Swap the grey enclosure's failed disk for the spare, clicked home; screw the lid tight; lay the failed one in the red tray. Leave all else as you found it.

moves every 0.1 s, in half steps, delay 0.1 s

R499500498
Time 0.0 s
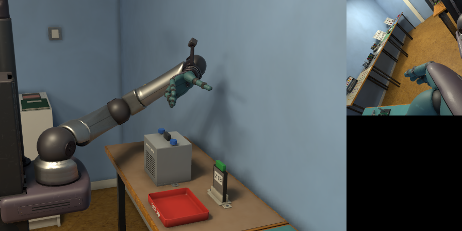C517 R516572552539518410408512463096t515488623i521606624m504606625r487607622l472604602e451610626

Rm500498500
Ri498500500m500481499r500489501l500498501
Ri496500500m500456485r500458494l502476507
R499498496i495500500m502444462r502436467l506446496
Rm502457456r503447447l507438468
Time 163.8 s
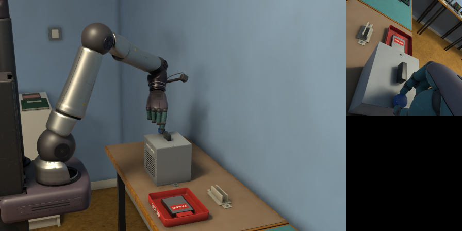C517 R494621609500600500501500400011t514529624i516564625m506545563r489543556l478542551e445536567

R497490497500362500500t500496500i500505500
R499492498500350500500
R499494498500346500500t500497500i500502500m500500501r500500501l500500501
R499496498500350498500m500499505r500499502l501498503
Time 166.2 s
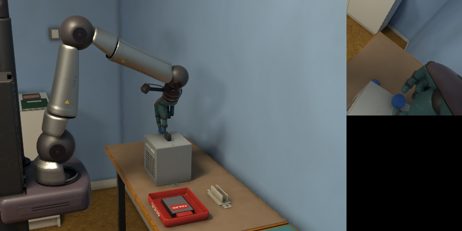C517 R493620609501600500446500584018t515523624i515569625m507543574r490540566l479540559e440532556

R499506498500346502500
R499506498500366502500t500505500i500496500
R500502498498412501500
R499500498498456500500t500505500i500496500
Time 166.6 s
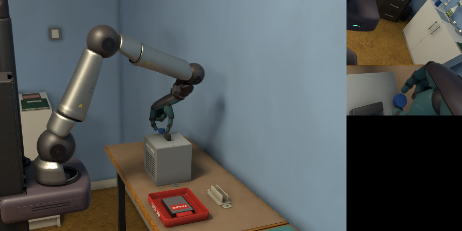C517 R493621609500600501403500525017t515524624i515569625m507543574r490540566l479540559e451538561

Rt500505500i500495500
Rt501504499i501496499
Rt501509498i501492498m500500497r500500498l500500498
Rt501513496i502489496r500500497
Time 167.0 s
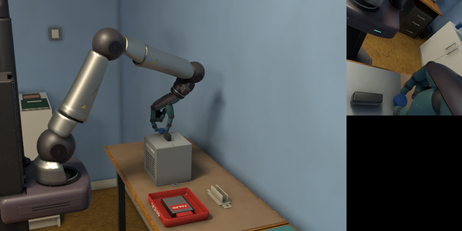C517 R493621609500600500400500506011t515528625i515565625m507543574r490540566l479540559e454539563

Rm500500497l501500497
R499498496500506500500t501513496i502488497m500500497r500500497
R499500498500544500500m500500497r500500497l501501498
R499500498500590500500m500500497l500500498
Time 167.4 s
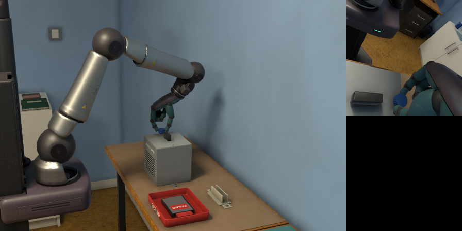C517 R493621609500600500400500508009t515529624i516564625m507544570r490540562l479540556e454539563

R499500498500628500500m500500497r500500497l500500498
R499500498502646500500
R499498498502654500500t503513497m500500497r500500497l500500498
R501498496502656500500
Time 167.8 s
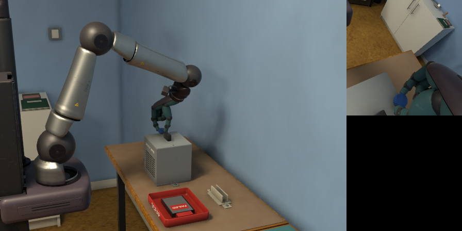C517 R493621609500600500428500569010t514529624i516564625m507544567r491540559l479540554e446534558

R501500496500656500500m500500497r500501498l500501498
R499500496500652500500
R499500496500636498500
R499500496502618499500m500501499r499501499l500501499
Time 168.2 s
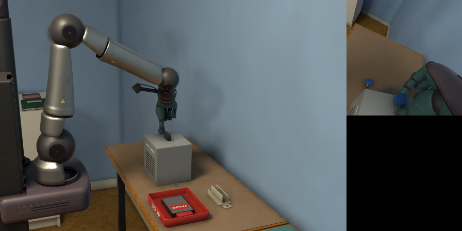C517 R493621609499600499516501599009t515530624i516564625m507544563r491541557l479541552e421528550

R499500496500602498500
R499500496500590498500
R499500498499578498500t502511497r500502499
R499500498500570498500
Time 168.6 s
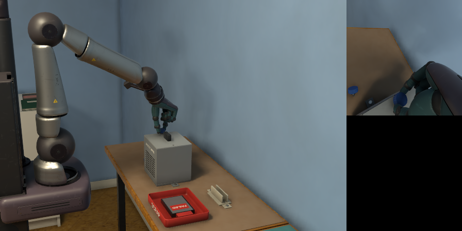C517 R493621608499600500565501576009t516531624i516565625m507545563r490542556l478542551e411528546

R499500498500566498500
R499500498500564498500
R499500498498566500500
R499500498498568500500
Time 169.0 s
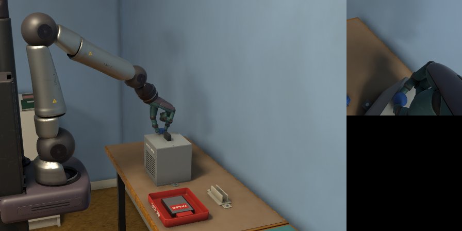C517 R493621608499600501586500551009t516530624i516565625m507545563r490543556l478542551e408528545

R500500498498570500500
R500500498499572498500
R500500498499580498500
R500500498498598500500
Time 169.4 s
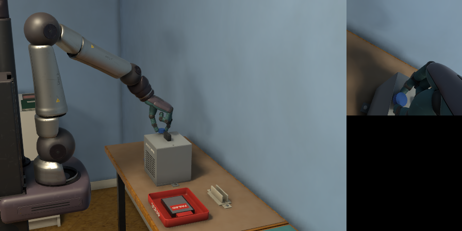C517 R493621609500600500600500509009t516530624i516565625m507545563r490543556l478542551e412528547

R500500498500614500500
R501500496500632500500
R501500496498644500500
R500500498498652500500
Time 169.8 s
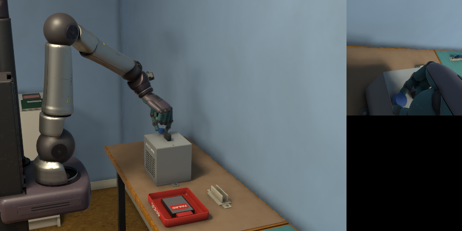C517 R493621609500600502588501452010t516529624i516564625m507545563r490543556l478542551e422528551

R499500498498654501500
R499500498498654501500
R499498498497638503500t502510498i501492498
R499496498498558501500t500503499i500497499e539520526
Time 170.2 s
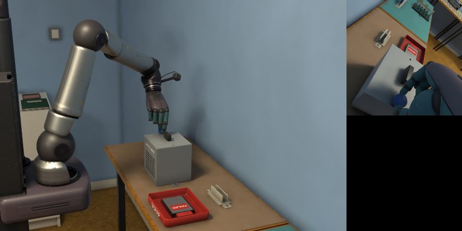C517 R493621609501600502520501402010t515529624i516563625m507545563r490543556l478542551e440533564

R499494498498464501500t500499500i500501500
R497492497500392500500t501497500i500503500
R497492497500360500500t501496500i500505500
R497492497498348500500i500504500
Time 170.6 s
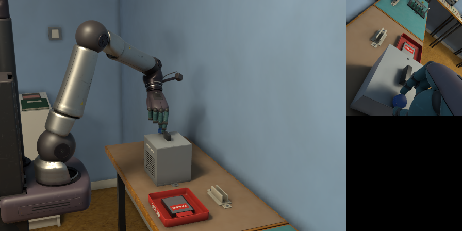C517 R493620609500600501544501410015t515526624i516566625m507545563r490543556l478542551e437532562

R499494498498346500500m500499502r500499502l500499501
R498496500498350500500m500499506r500498504l500499504
R496496499500358498500m500498507r500499503l500499503
R497496497500376498500m500499507r500499506l501499505
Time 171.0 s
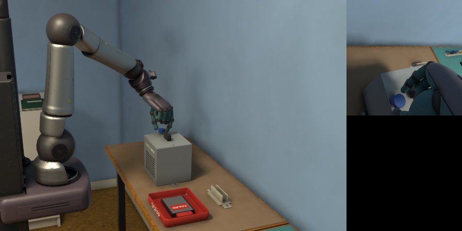C517 R493620609499600500597501474017t515524624i516569625m507543568r490541559l478541554e419528550

R499496498500398498500i499501500m499500506l500500503
R500496498500414498500l500500503
R500498498502422499500r500500502l500500502
R500498498502426499500r500500502
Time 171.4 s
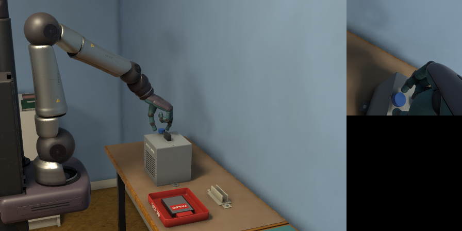C517 R493620609499600499597501523018t515524624i515570625m506543573r490541563l478540557e410528546

R503496497502430499500
R502496499500432498500r500500502l500500501
R502498499500432498500r500499501
R500498498500432498500
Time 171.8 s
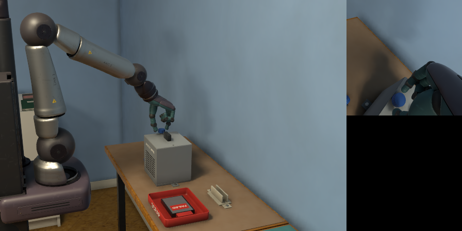C517 R493620608499600499578501562018t515524624i515570625m506543573r490541566l478540559e408528545

R500498498502426499500l501499501
R500498500502418499500
R500498500502412499500
R500498500502398499500
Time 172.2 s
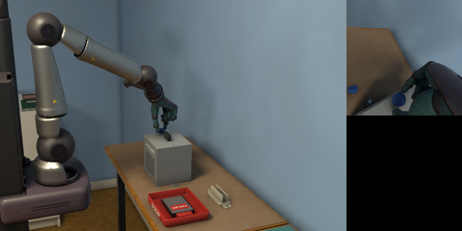C517 R493620608499600499550501587018t515524624i515570625m506543573r490540566l479539560e412528546

R500498500502378500500
R500498498502360500500
R500500498502350500500
R500502498502346500500
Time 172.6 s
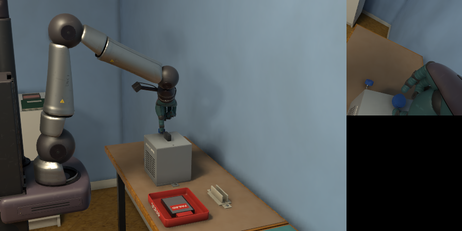C517 R493619609500600500474500596018t515524624i515570625m506543573r490540566l479539560e430530553

R499506498500346500500
R499506496500346500500
R499506496500346500500
R499504496500372502500t500505500i500495500
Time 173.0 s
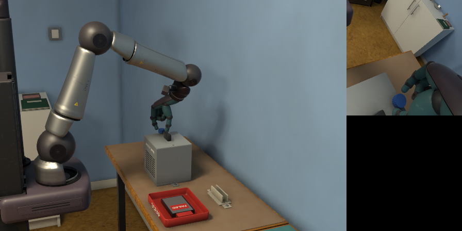C517 R493620609501600501414500552018t515524624i515570625m506543573r490540566l479539560e445534558

R500502498498416501500
Rt500505500i500495500
Rt500502500i500497500
R499500498t500504499i500495499l500500499
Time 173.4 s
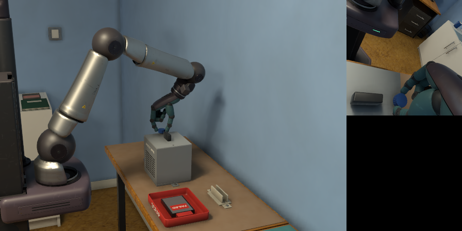C517 R493621609500600500400500507012t515528625i515566626m506543573r490540566l479539560e453539563

Rt500509497i501491497m500500498r500500497l500500498
Rt500506498i501493498m500500497l501500497
Rt500507498i501493498r500500497
R499498498500508500500t500509498i501491498m500500497r500500497l501500497
R499500498500548500500t501515496i502486496m500500497r500500497
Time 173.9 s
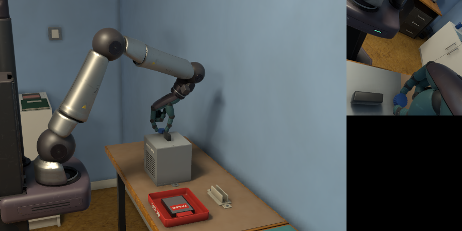C517 R493621609500600500400500507010t515529624i515565625m506543571r490540563l479539557e454539564

R499500498500594498500t501518495i502483495m500500497r500500497l500500498e457474475
R499500498500632498500i503483494m500500497r500500497l500500498
R499500498502648500500t502519494i503482494m500500497l500500498
R500498498502654500500m500500497r500501498l500501498
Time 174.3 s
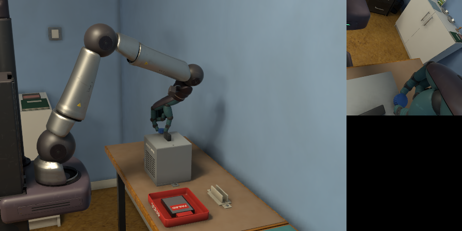C517 R493621609500600499423501564009t515530624i516564625m506543567r491539559l479539554e445534559

R500498498502654500500t503521493i503481493m500500497
R500498498500654500500i503480493m500501498r499501498l500501499
R500500498500650498500t503522493m500501498r499501499l500501499
R501500496502634499500t503522492i502479492m500501499
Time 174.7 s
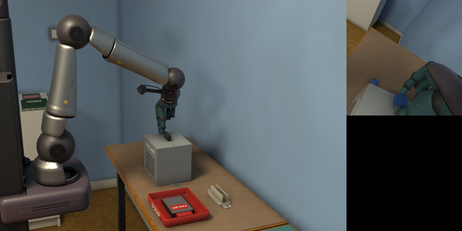C517 R493621609499600499499501600009t515530624i517564625m506544564r490541557l479540552e425529552

R499498496502616499500t504525491i503477491m500501499r500502499l500501499
R501500496500600498500t504526490i503475490l500501499
R501500496500588498500t504526490i504474489
R500500498500576498500r500501499
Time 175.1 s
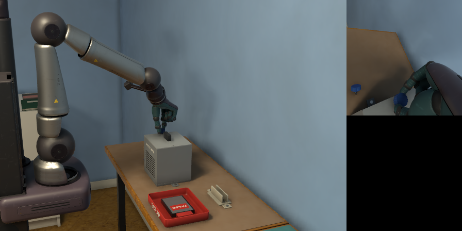C517 R493621609499600500557501582009t516531624i515564625m506545563r490542556l478542551e412528547

R501500496500568498500
R501498496500564500500
R500500498500562500500
R500500498498564500500
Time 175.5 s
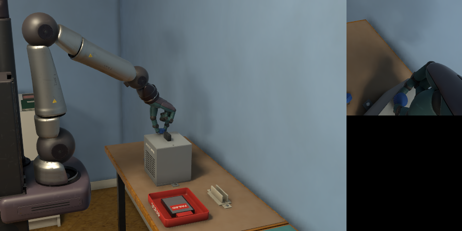C517 R493621609499600501584500555009t516531624i516564625m506545563r490543556l478542551e409528545

R501500496498568500500
R501500496498570500500
R501498496500572500500
R501500496498582500500
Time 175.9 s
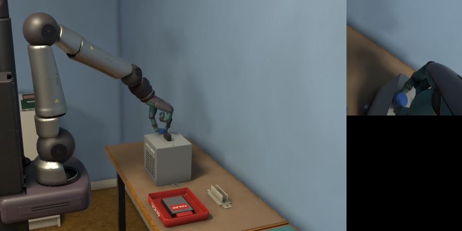C517 R493621609499600500598500520009t516531624i516564625m506545563r490543556l478542551e410528546

R501500496498604500500
R501498496498624500500
R501498496498642500500
R501498496498650500500
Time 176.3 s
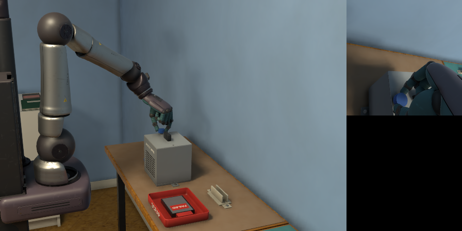C517 R493621609499600501595501467009t516531624i516564625m506545563r490543556l478542551e418528550

R499498496498654500500
R499498496498654500500
R499498496498654500500
R499498496498626501500t501518494i502483494
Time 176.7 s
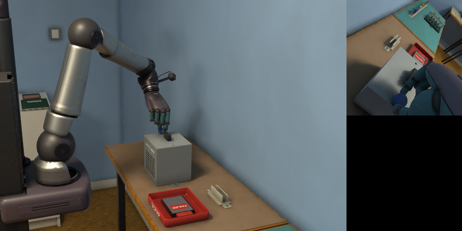C517 R493621609500600501526501403009t516530624i516564625m506545563r490543556l478542551e440534566

R499496496498538501500t500504499i500496499
R497494495500448500500t500498500i500501500
R497492497502382500500t501497500i501504500
R497492497500356500500t500497500i501504500
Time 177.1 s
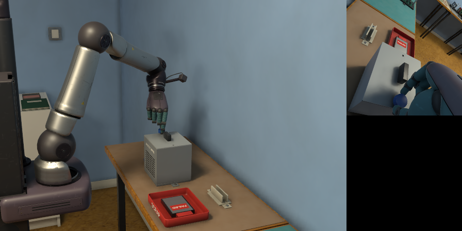C517 R493621609500600500519500402012t517528624i515565625m506545563r490543556l478542551e442535568

R499492498500346500500
R499494498500346498500i500501500
R498494500500350498500t499498500m500499504r500499502l500499501
R499496498500358498500i499501500m500498507r500498506l501498505
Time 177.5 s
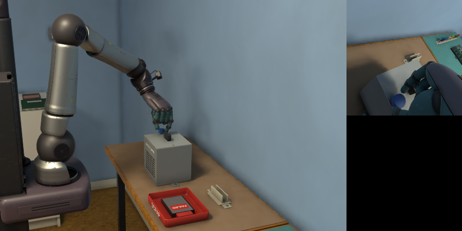C517 R493620609499600501591501458016t516525624i516568625m506545563r490543556l478542551e422528552

R499496498501378496500m500499508r500499505l500499504
R499498498501400496500t499499500m500500506r500499503l501498504
R498496500501416496500m500500502r500500502l501498503
R500498498500424498500m500500502r500500502l501498503
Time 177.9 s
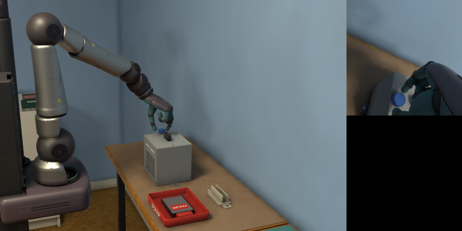C517 R493620609499600499598501519018t515524624i515569625m506543571r490541561l479539556e410528546

R502496499502428499500m500500502r500500502l500500502
R503498497502430499500r500500502
R503498497502432499500m500500502r500500502l500500501
R500498498500434498500r500500502l500500502
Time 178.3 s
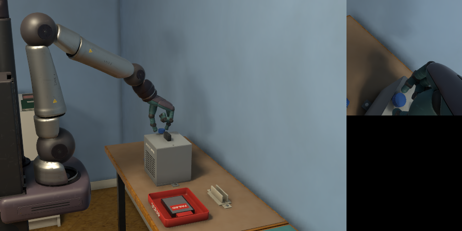C517 R493620608499600500585501552018t515524624i515569625m506543573r490541564l479539558e408528545

R500498498500434498500
R500498500500426498500r500499501
R500498500502418499500r500499501
R502496500502412499500
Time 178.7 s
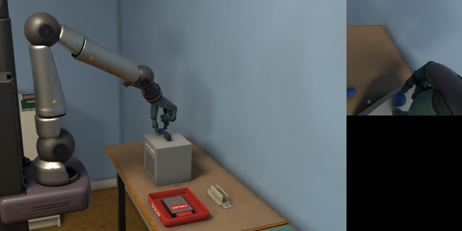C517 R493620608500600499555501584017t515524624i515569625m506543574r490540566l478539560e412528546

R502496500502396499500
R500498500502376500500
R500500500502358500500
R500502498502350500500
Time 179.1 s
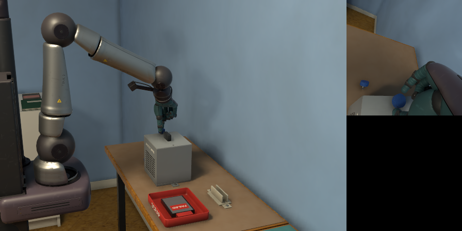C517 R493620609500600499503501600017t515524624i515569625m506543574r490540566l478539560e421528551

R501502496502346500500
R499504496500346500500
R499506496500346500500
R499506496500346502500t500501500
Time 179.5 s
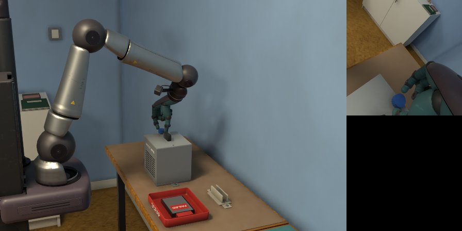C517 R493620609501600500419501559017t515524624i515569625m506543574r490540566l478539560e444534560

R499504498498374501500t500504500i500497500
R500502498498420501500
Rt500504500i500496500
Rt500504500i500496500
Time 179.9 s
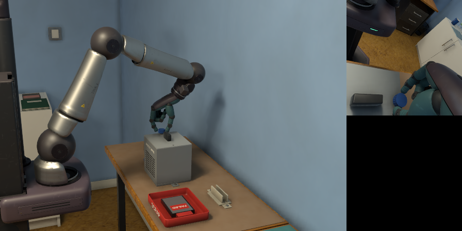C517 R493621609500600500400500507013t515528624i515567625m506543574r490540566l478539560e453539565

Rt500504500
R499500498t500499500i500501500
Rt500510497i501490497m500501499r500500499l501501499
Rt502520493i503480493m500500497r500500497l501500497
R499500498500512500500t502527490i504474490
R499500498500554500500m500500497r500500497l501500497
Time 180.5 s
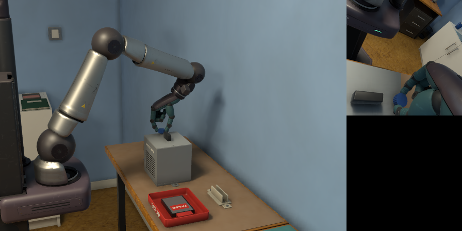C517 R493621609500600500400500507009t515530624i515564625m506543572r490540564l479539558e453539565

R497500497500600498500t503526490m500500497r500500497l501500497e455474472
R499500498500634498500m500500497
R499500498502648500500m500500497r500500497l500500498
R499498498502654500500m500500497r500500497l500500498
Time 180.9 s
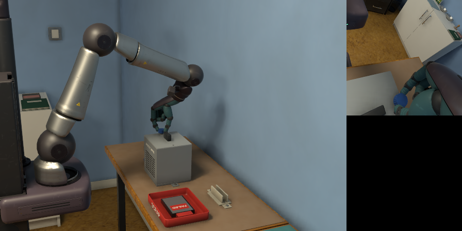C517 R493621609501600499418501557008t515530624i515564625m507543568r491540561l480539555e447536562

R499498498502654500500
R499500498500654500500m500500497r499501498l500501498
R499500498500650500500
R499498498502632499500
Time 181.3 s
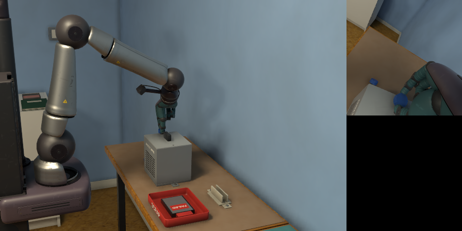C517 R493621609499600499501501600008t515531624i515564625m507544565r490540558l479540552e425529552

R499498498502612499500m500501498r500501499l500501499
R499500496500596498500
R499500498499584498500
R499500498499574498500i505475490r500501499l500501499
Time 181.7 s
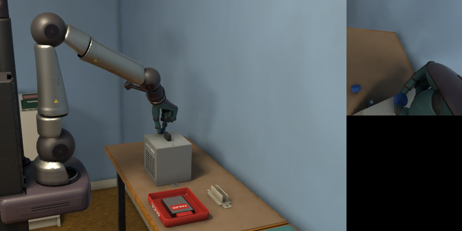C517 R493621609499600500553501585008t515531624i515564625m507544563r490541557l478541552e414528548

R500500498500566498500
R499500498500562500500
R498500501500562500500t507525490i497475489r499502499
R498500501498564500500
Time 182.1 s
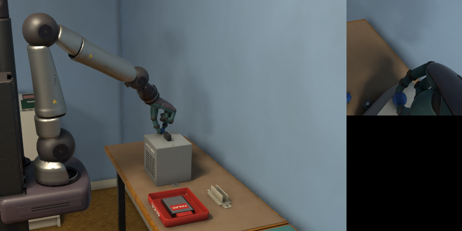C517 R493621608499600501581500558006t510533623i526562625m507545563r490542556l478542551e409528545

R498498501498566500500t513524491i492476489
R500496502498568500500t517522491i489478489
R501496502497570497500t519522491i490476488
R503498497496582499500t520521492i496477490m500501500
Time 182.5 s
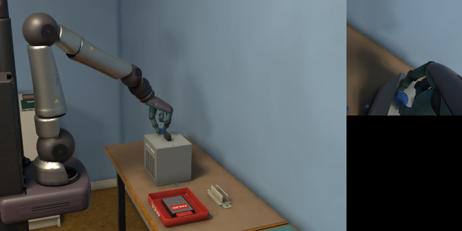C517 R493621609499600501597501525007t510533623i521564625m507545563r489543556l478542551e409528545

R501500496498602500500t513526490
R500500500498624500500t508526489
R501500504499640498500i496472487
R503500505499644498500t509527489
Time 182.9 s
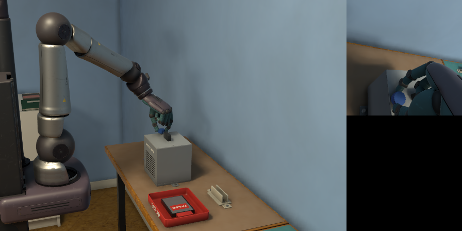C517 R493621608499600501590501457008t517531624i525563625m507545563r489543556l478542551e422528553

R503498503496634499500
R500498498498620501500t510527489i500475489
R500498498498610501500
R500498498498606501500t511527489i503477491
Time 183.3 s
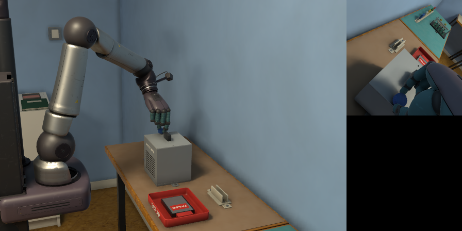C517 R493621609500600501548501412009t517530624i515564625m507545563r489543556l478542551e433531562

R499498498498604501500
R499498496498594501500
R499498498500566502500t506526490i501476490
R494498499t491519492i501476489
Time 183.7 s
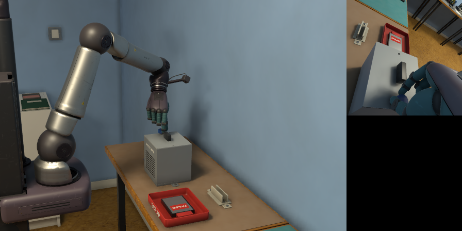C517 R494621608500600500493500400000t530545619i519559624m507545563r489543556l478542551e443536570

Rt490504499i501480491
Rt489479508i498506502m500498512r501497510l501497509
Rt491480508i498508503
Rt490478508i498509503
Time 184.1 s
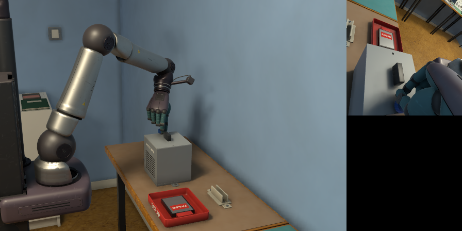C517 R494621607500600500483500402000t526552617i516560625m507543571r490540563l479539557e445537572

Rt488474508i499504501m499500502r500500502l500500502
R498500501500500500500t485469509i500499500m499500500r500500501
Rt483465508
Rt481462507
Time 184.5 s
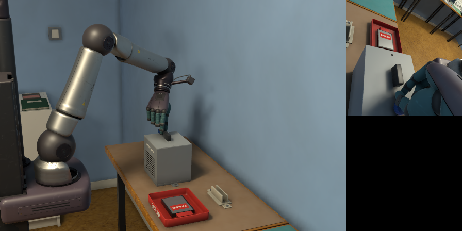C517 R495621606501600499482499402000t524549619i515563626m506543574r490540565l479539559e445537572

Rt480461505
Rt478460504
R492504515502494500500t477459504i500502500
R492504515502484500500t476458503
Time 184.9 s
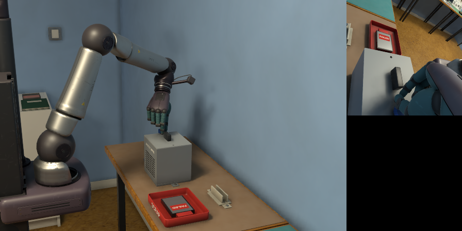C517 R495621605501600499481499402000t522545620i516560625m506543574r490540566l479539559e445537571

R492504516502472500500t475455501i499508500
R491504518503470503500t475452500i499515501
R489504518503476503500t475453500i499519501
R489504518i498522502
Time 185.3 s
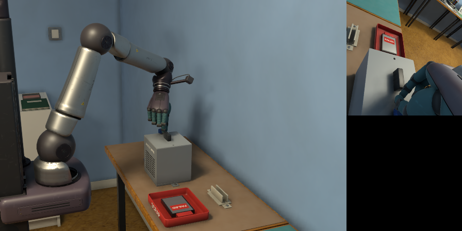C517 R495621605501600498490498400000t522544620i516557623m506543574r490540566l479539559e443536571

Rt474453500i498524503
Rt471453500i498527504
Rt473453500i498529503
Rt475452500i498532503
Rt476452501i498534503
